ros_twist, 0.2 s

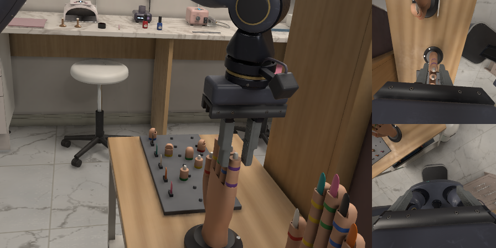R 287 -2 443, 0 0 -100, 0 -100 0, 110. L 554 226 199, 0 0 -100, -91 -42 0, 26. Camera 552 -333 493, -12 90 -41, 98 18 9

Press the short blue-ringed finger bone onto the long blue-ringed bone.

right_twist: {linear: {x: 0.000, y: 0.000, z: 0.000}, angular: {x: 0.00, y: 0.00, z: 0.00}}
right_gripper: {position: 0.110}
left_twist: {linear: {x: -0.002, y: 0.037, z: 0.105}, angular: {x: 0.00, y: 0.00, z: 0.00}}
left_gripper: {position: 0.031}
